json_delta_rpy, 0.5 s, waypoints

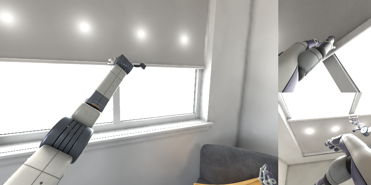R 524 -371 1152, 38 -38 84, 57 81 11, 96, tips 15 -12 123, 21 106 124, 4 106 125, -13 107 122, -28 104 102. L 813 279 1505, 77 43 -48, -42 -23 -88, 17, tips 69 -88 86, 30 -116 117, 6 -124 124, -19 -117 118, -43 -99 102. Base. Head 11 7. Camera 140 18 1452, 97 20 -12, 20 -98 0

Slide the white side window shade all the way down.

{"right": {"position": {"x": 0.1, "y": 0.5, "z": 0.2}, "index": {"index_x": 0.0, "index_y": -0.1, "index_z": 0.0}, "ring": {"ring_x": 0.0, "ring_y": -0.1, "ring_z": 0.0}}, "left": {"position": {"x": -2.5, "y": -0.9, "z": -103.4}, "rotation": {"roll": -2.5, "pitch": 4.3, "yaw": -0.2}, "thumb": {"thumb_x": 0.3, "thumb_y": 0.0, "thumb_z": 0.9}, "index": {"index_x": -0.1, "index_y": 0.3, "index_z": -0.1}, "middle": {"middle_x": 0.0, "middle_y": 0.2, "middle_z": -0.4}, "ring": {"ring_x": 0.3, "ring_y": 0.0, "ring_z": 0.5}, "little": {"little_x": 0.0, "little_y": -0.4, "little_z": 0.4}}, "base": {"forward": 0.3, "left": 0.0, "turn_left": 0.0}}
